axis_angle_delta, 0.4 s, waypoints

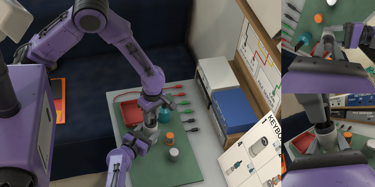R 450 236 74, 59 78 -19, 80 -60 0, 55. L 449 234 151, 0 0 -100, -80 -60 1, 29. Camera 356 -673 1314, 4 66 -75, 100 -5 1

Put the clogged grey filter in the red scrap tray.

right position: 0.0 0.0 0.0; rotation: -0.74 -0.64 -0.19 0.1; gripper: 4.5
left position: 0.0 0.1 1.4; rotation: -0.09 0.08 0.99 0.2; gripper: 1.9
